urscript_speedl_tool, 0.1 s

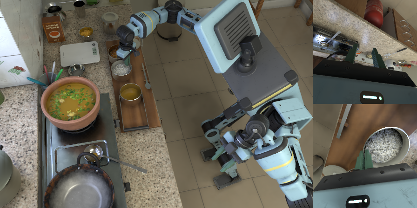R -124 1289 1166, 0 100 -1, -54 -1 -84, 3. L 264 1068 476, -49 82 -29, 50 0 -86, 44. Base. Camera 2157, 2 82 57, 100 -3 0

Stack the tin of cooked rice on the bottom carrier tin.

speedl(in_tool([0.000, 0.000, 0.000, 0.00, 0.00, 0.00]), a=5) # right
rq_move(254) # right
speedl(in_tool([0.000, 0.000, 0.000, 0.00, 0.00, 0.00]), a=5) # left
rq_move(154) # left
set_base([0.000, 0.000, 0.00])
